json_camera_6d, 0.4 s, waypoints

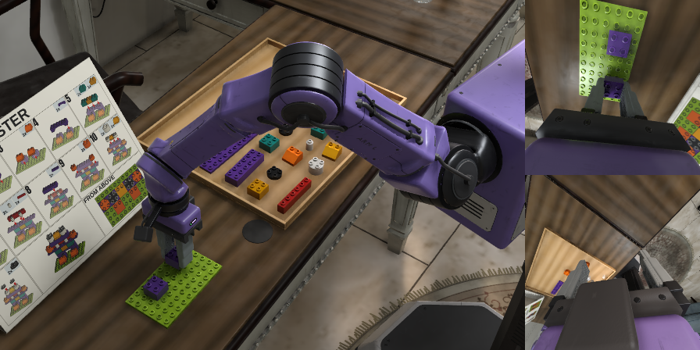R 304 -549 1629, 0 70 71, 98 -15 15, 94. L -155 143 1307, 1 76 65, -82 -36 44, 30. Camera 1069, 0 -70 -71
{"right": {"position": [0.304, -0.549, 1.629], "rotation": [-0.208, -0.694, 0.690, 0.978, -0.148, 0.146], "gripper": 0.094}, "left": {"position": [-0.155, 0.143, 1.307], "rotation": [-0.566, 0.541, -0.622, -0.824, -0.360, 0.438], "gripper": 0.030}}

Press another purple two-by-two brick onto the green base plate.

{"right": {"position": [0.304, -0.549, 1.628], "rotation": [-0.207, -0.693, 0.691, 0.978, -0.147, 0.145], "gripper": 0.094}, "left": {"position": [-0.154, 0.153, 1.312], "rotation": [-0.565, 0.533, -0.630, -0.825, -0.349, 0.445], "gripper": 0.001}}
